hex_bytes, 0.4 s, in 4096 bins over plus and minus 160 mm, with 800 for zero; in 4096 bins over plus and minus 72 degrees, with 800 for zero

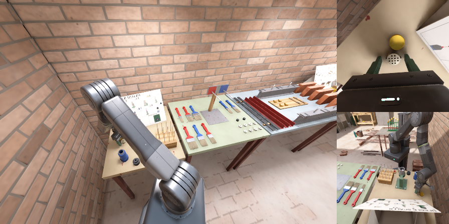R -360 758 518, 0 100 -1, 31 0 95, 65. Base. Camera 768, 0 66 75, 100 0 0

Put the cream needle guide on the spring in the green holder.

8047F67FE800800800BFE800800800
